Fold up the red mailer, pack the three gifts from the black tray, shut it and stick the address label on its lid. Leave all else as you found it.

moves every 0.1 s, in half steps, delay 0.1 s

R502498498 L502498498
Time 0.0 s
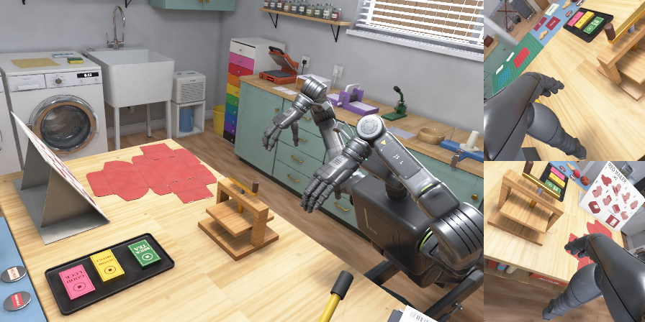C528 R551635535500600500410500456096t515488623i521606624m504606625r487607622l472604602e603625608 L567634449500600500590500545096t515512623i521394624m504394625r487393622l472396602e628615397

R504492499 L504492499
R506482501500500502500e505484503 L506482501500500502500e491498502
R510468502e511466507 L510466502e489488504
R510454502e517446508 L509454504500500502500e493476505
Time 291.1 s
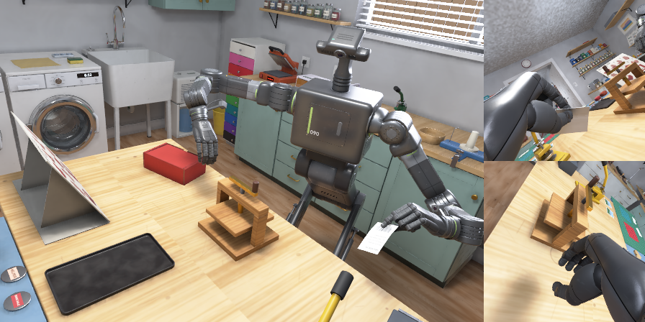C528 R486653534501600496544496410027t515526624i521568625m504568625r487569622l473571610e480608633 L613648441415553497553585499000t516456623i518446625m506455563r490457556l478458551e696668505

B494481502
Lt503491497 B492475503
B490469504
B488463505
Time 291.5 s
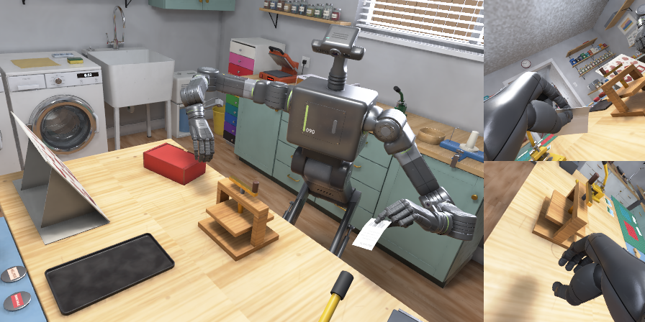C528 R482653539501600497544496410027t515526624i521568625m504568625r487569622l473571610e475608638 L610648447415553496553585499000t516456623i518446625m506455563r490457556l478458551e691668512

B487458505
B485453506
B484448506
B482444507
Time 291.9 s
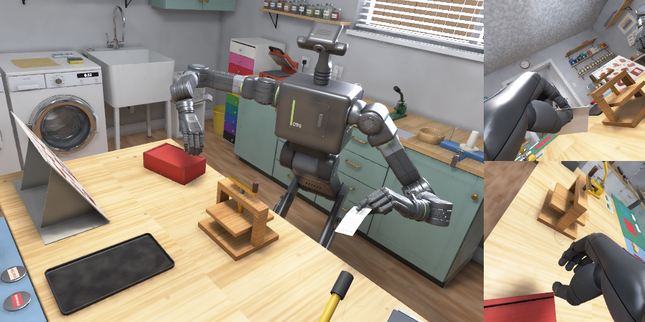C528 R471653552501600497546497411027t515526624i521568625m504568625r487569622l473571610e462608650 L600648462415553495553585500000t516456623i518446625m506455563r490457556l478458551e681668528

B481440507
B480436508
B480434508
B479432509
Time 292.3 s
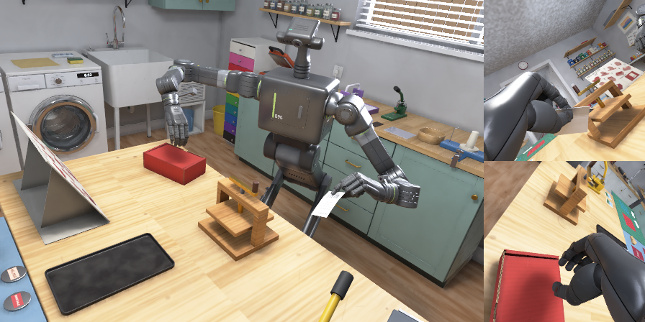C528 R455653570501600497548496412027t515526624i521568625m504568625r487569622l473571610e444608668 L586648483416553493553585501000t516456623i518446625m506455563r490457556l478458551e665668550

B478431509
B478430509
B478429509
B478429509
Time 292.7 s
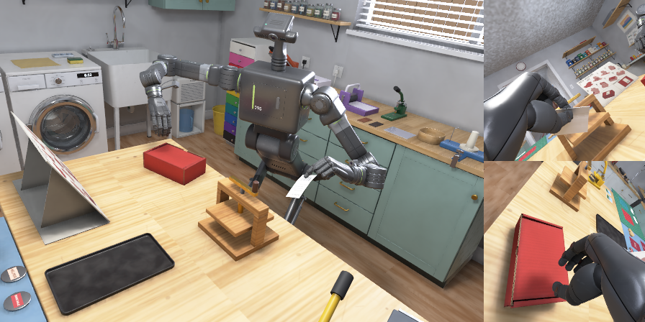C528 R435653590501600496550496413027t515526624i521568625m504568625r487569622l473571610e422608688 L569648506416553491553585502000t516456623i518446625m506455563r490457556l478458551e646668576

B478430508
B478431508
B479433508
B480436508
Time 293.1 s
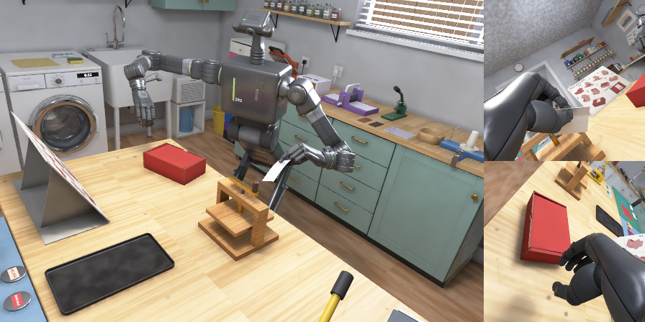C528 R415653610502600497552496415027t515526624i521568625m504568625r487569622l473571610e400608708 L550648530416553489553585504000t516456623i518446625m506455563r490457556l478458551e626668601

B481440508
B482444507
B483447507
B485451506
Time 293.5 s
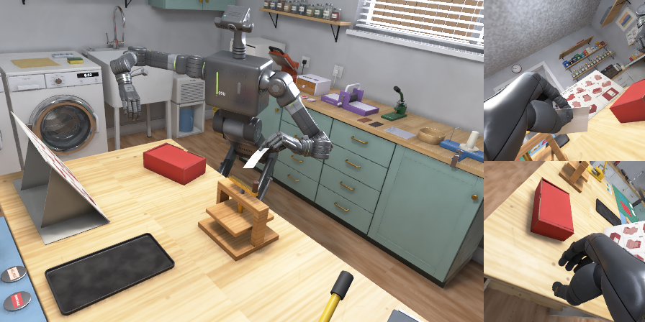C528 R397653627502600496554496416027t515526624i521568625m504568625r487569622l473571610e379608724 L534647550416553487553585505000t516456623i518446625m506455563r490457556l478458551e609668623

B486456506
B488462505
B490467504
B492474503
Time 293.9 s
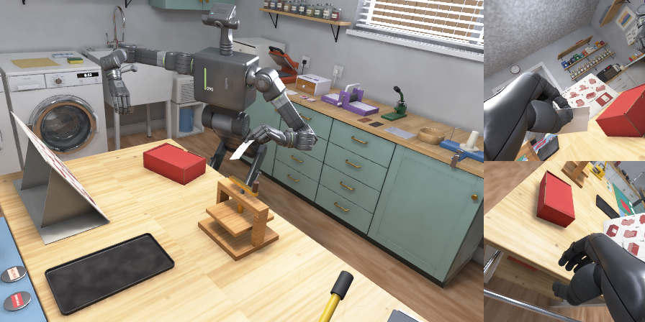C528 R383653639502600496555496417027t515526624i521568625m504568625r487569622l473571610e364608736 L522647565417553485553585506000t516456623i518446625m506455563r490457556l478458551e595668639

B494480502
B495486502
Lt504491497i501514494 B497493501
hold
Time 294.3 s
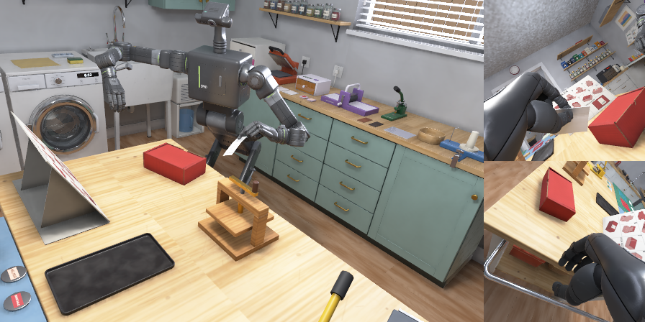C528 R377653645502600496556496417027t515526624i521568625m504568625r487569622l473571610e357608741 L516647571417553485553585506000t516456623i518446625m506455563r490457556l478458551e589668646

hold
hold
hold
hold
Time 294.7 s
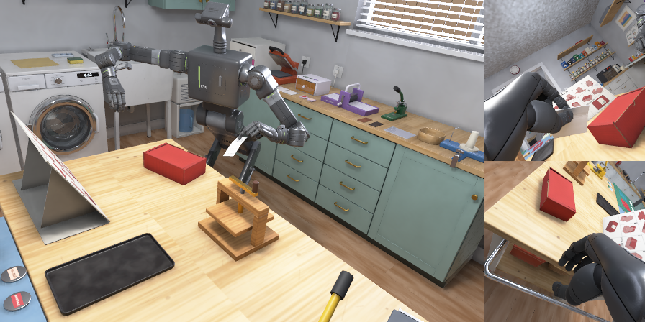C528 R377653645502600497556496417027t515526624i521568625m504568625r487569622l473571610e357608742 L516648572417553485553585507000t516457624i516447625m506455563r490457556l478458551e588668647

R517500477500496500500 L470498504505494503500
R538500451500490502500 L440500503512486509500
R556502424499486504500 L409502504518480512500
R565504410499484504500 L390500504521476515500e477522509
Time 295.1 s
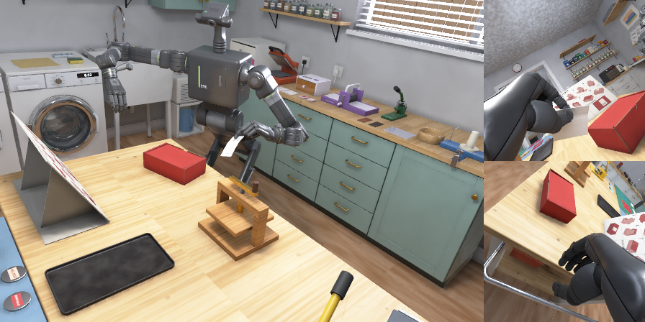C528 R380653641501600497558496419027t515526624i521568625m504568625r487569622l473571610e355608737 L511647572416552484551585511000t516457624i516447625m506455563r490457556l478458551e587669648

R571504403499482504500 L382498507523472515500
R572502405497482503500e495486382 L383498509523472515500
R560500425498484502500e500492406 L406496510519478515500
R542500448498490502500e505494433 L433496508512484511500
